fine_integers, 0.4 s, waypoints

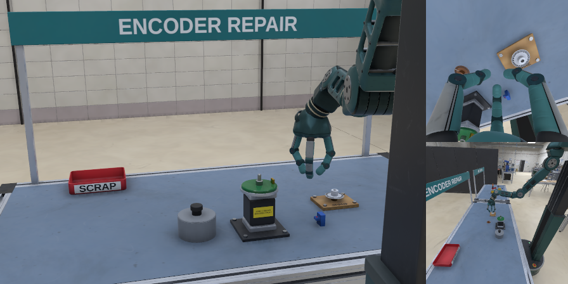R 589 -11 93, 0 0 -100, -78 -62 0, 29, tips 0 -22 152, 20 11 152, -20 11 152. Base. Camera -553 331 476, 96 -8 -25, -8 -100 -1
58873,-1069,9304,28272,-13641,-62,2864,0,-2234,15240,1984,1146,15200,-1957,1130,15221,0,0,0

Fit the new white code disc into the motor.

58357,-7388,7780,28266,-13643,-47,2908,0,-2232,15245,2059,1163,15186,-2003,1189,15204,-17,0,-1
